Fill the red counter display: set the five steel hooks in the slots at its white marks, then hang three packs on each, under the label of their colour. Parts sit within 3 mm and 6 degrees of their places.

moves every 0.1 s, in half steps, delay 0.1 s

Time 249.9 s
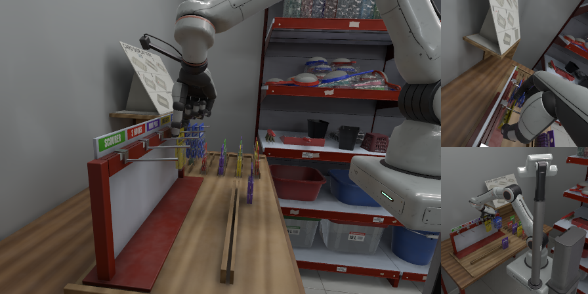C514 R474533427480598502511500599048t521518676i521614678m509562604r486557589l470556580e583432396

R529458533499500496500m500500501r500500503l500500503
R547462555r500500503
R563474573499498496500
R572486583500498494500l501499501
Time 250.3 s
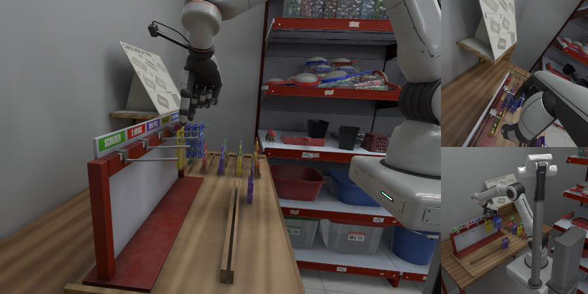C514 R483524438483599501510500599048t521518676i521614678m509561605r486557593l469556584e592427400

R576500588500500494500
R576510588
R576522588500502494500
R576528585500500494500
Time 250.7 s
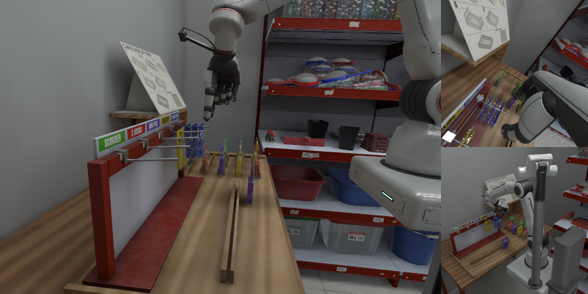C514 R498526456486599501510501600048t521518676i521614678m509562605r486557593l470555584e602423405

R575538583502500496500
R572546580502500496500
R565554576503500495500
R563562570503502495500
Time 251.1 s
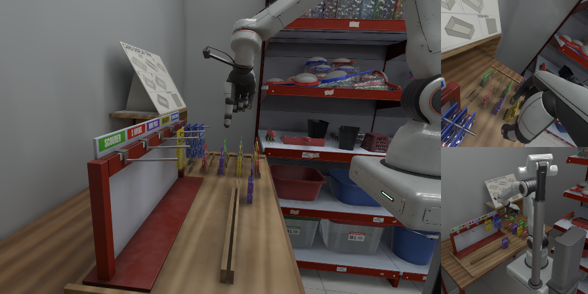C514 R514536474489599500509501600048t521518676i521614678m509562605r486557593l470555584e606422409

R551564557502502496500
R539562543502500496500
R523546525
R509528508
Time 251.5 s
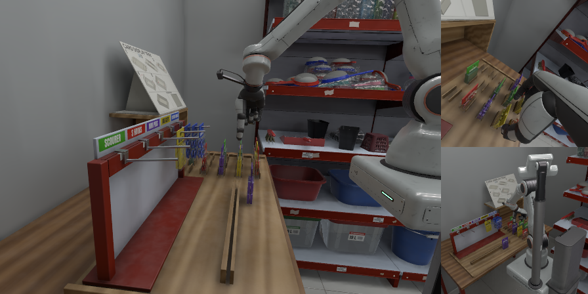C514 R524549486493600500509501600048t521518676i521614678m509562605r486557593l470555584e603424414

R503512500
hold
hold
hold
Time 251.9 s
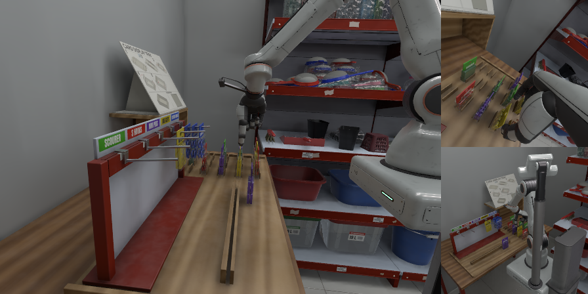C514 R525552486493600501509500600048t521518676i521614678m509562605r486557593l470555584e602424415

hold
hold
R499500499
hold
R501498499
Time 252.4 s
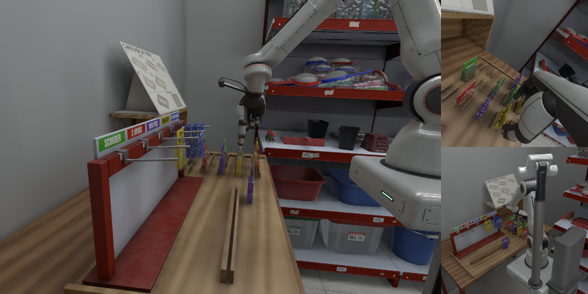C514 R524552486493600501509500600048t521518676i521614678m509562605r486557593l470555584e602424415

hold
hold
R501508499
R503520500
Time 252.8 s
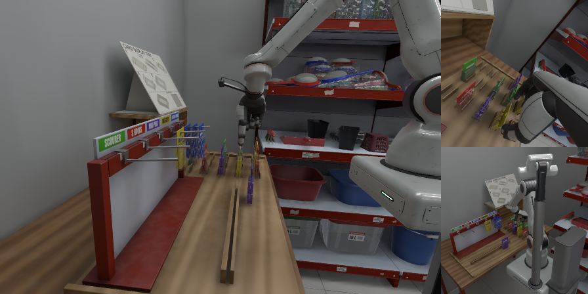C514 R524553486493600501509500600048t521518676i521614678m509562605r486557593l470555584e601424415

R501530501
R501534501
R501528499500500500500
R503520497
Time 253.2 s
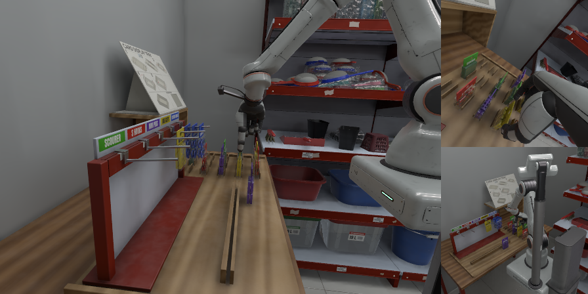C514 R524560486493600501509500600048t521518676i521614678m509562605r486557593l470555584e597427417

hold
R503502500
hold
hold
Rt500503500i500497500
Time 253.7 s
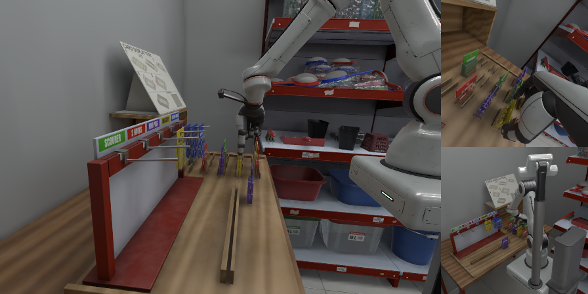C514 R525561486493600501509500600048t521519676i521614678m509562605r486557593l470555584e597427418

Rt500505500i500495500
Rt500505500
Rt500505500i500495500
Rt500502500i500498500
Rt500506500i500494500m500500497r500500498l500501498
Rt501509499i501491499m500499495r500500496l501500496
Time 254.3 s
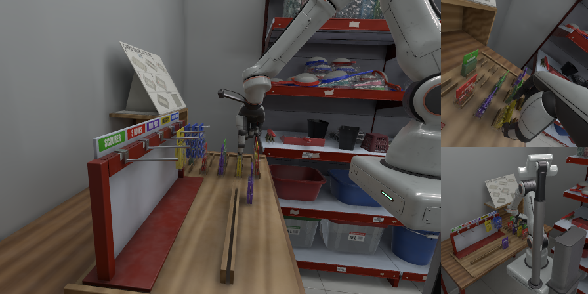C514 R525561486493600501509500600043t521522677i521610678m509562605r486557593l470555584e597427418

Rt501510499l501501496
Rt501512499i501489499m500500495r500500496l501501496
Rm500500495r499500496l501501496
R501496499r499500496
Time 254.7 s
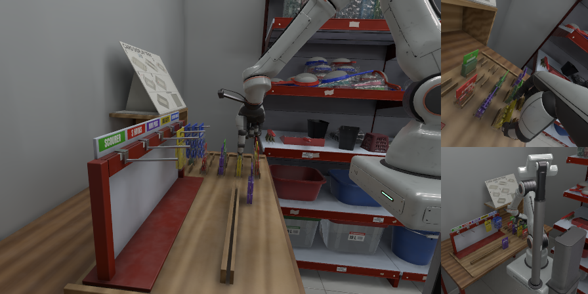C514 R525561486493600501509500600041t521523677i521609678m509561598r486557588l470557579e597427418

R501488499m500500496r500501496l500501497
R501478499m500500496r500501496l500501497
R499464496
R496452487m500501496r499501497l500501497
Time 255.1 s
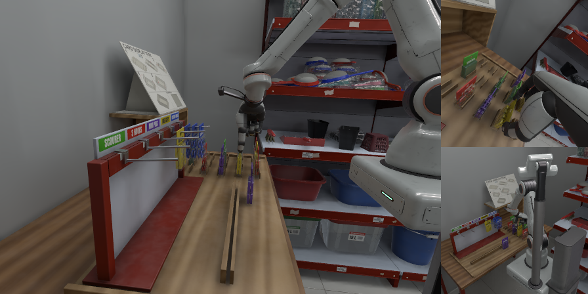C514 R524555486493600501509500600041t522523677i521610678m509561593r486558583l470558575e599425416

R489446464
R483446440
R475452415t500510499i501488499m500502498r500502498l500501499
R470458398
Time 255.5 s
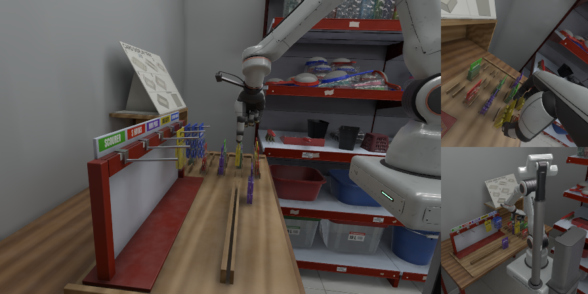C514 R520545473492600501509499600041t522523677i521610678m509563590r486559581l469559573e605422409

R468464392
R464466390r500502499
R461470387
R461474390
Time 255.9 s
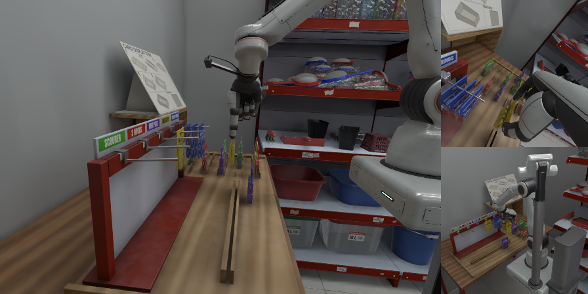C514 R513538449492600502510499600042t521523677i521609678m509564589r486561579l469559572e606421402

R455476396
R451478404
R452482428
R453488451497500500500
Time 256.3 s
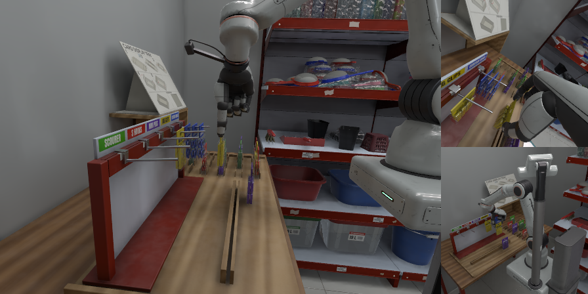C514 R502533429493600502510499600042t521523677i521609678m509564589r486561579l469559572e600423397

R463494474
R476498492
hold
hold
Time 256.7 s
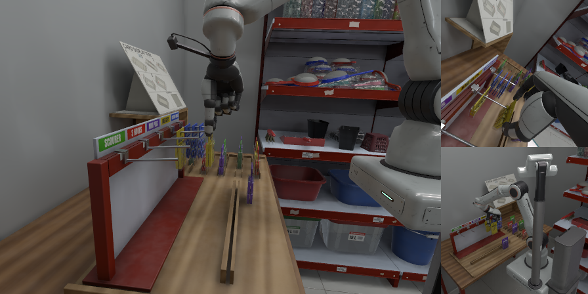C514 R496532425493600501510500600042t521523677i521609678m509564589r486561579l469559572e595425396

hold
hold
hold
hold
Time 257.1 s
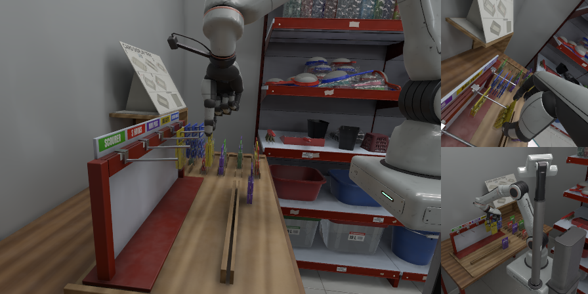C514 R496532426493600501510500600042t521523677i521609678m509564589r486561579l469559572e596425396

hold
hold
hold
R497498503
R490498504
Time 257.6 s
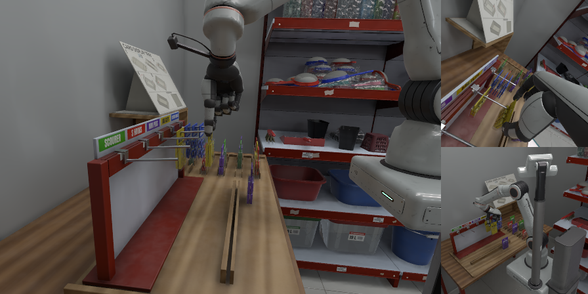C514 R496532426493600501510500600042t521523677i521609678m509564589r486561579l469559572e595425396

R481500503
R477500502501502501500
R469500504
R463502504
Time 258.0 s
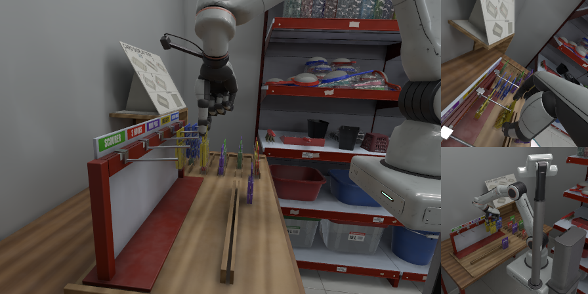C514 R490532426493600501511500599042t521523677i521609678m509564589r486561579l469559572e590428396

R459504505
R459504505
R469506504
R479506503
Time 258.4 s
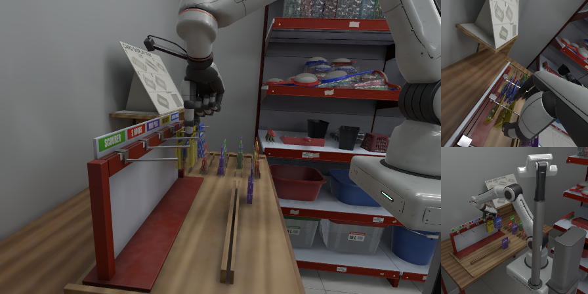C514 R481534427493600501511500599042t521523677i521609678m509564589r486561579l469559572e583432396

R490504504
R497502503
hold
R503500500
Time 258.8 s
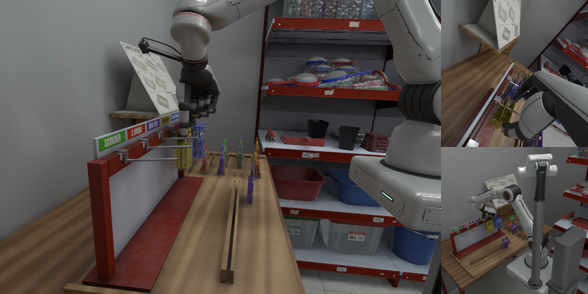C514 R479535427493600501511500599042t521523677i521609678m509564589r486561579l469559572e581434396

hold
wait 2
Rt500506499i501494499
Rt499500500i500499500
Rt500499500i500501500
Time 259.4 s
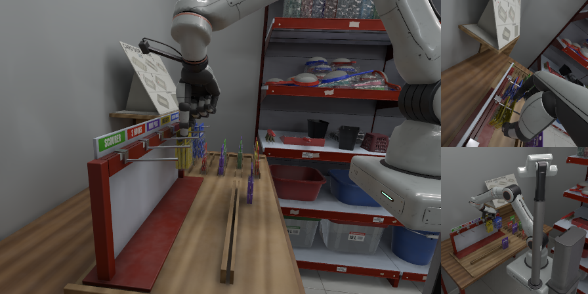C514 R479535427492600501510500599043t521522677i521610678m509564589r486561579l469559572e581433396

Rt500499500i500502500
Rt500498500i500502500
Rt500497500i500503500
Rt500496500i500503500m500499506r500498505l501497503
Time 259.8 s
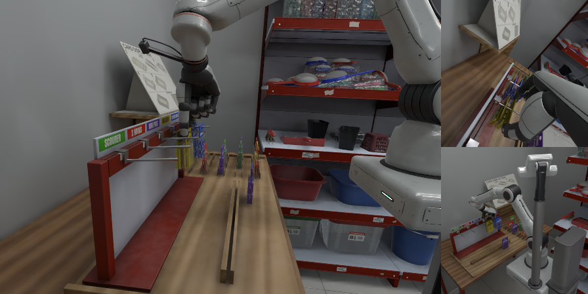C514 R479535427492600501510500599047t521520677i521612678m509564589r486561579l469559572e581433396

Rt500498500m500499508l501497505
Rm500499508r500497510l501497508
Rt500501500m500500509r500499506l501499506
R503494500m500499508r499500505l501499504
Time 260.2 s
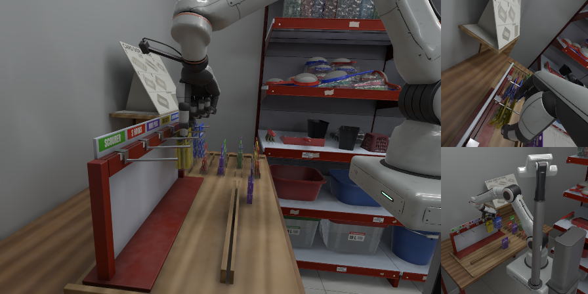C514 R479535427492600501510500599049t521518677i521614678m509562600r486558589l470556581e581433396

R503488500m500499506r500500503l500500502
R504476504m500500503r500500503l500500503
R508464509
R520458525r500499502l501500502
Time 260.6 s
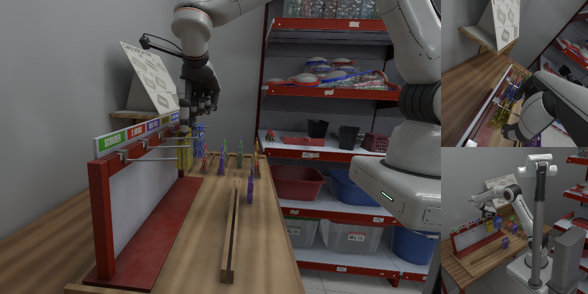C514 R480530428492600501510500599048t521519677i521614678m509562605r486558592l469555583e583432397

R539462546
R554468567r500499501
R566478583499500499500r500500501
R573488590
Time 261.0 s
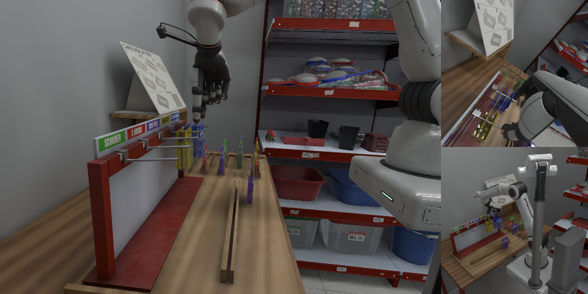C514 R491524442492600501510500599048t521519677i521614678m509562605r486557593l470555584e594426401

R574496592
R573502590
R576510593
R576516591
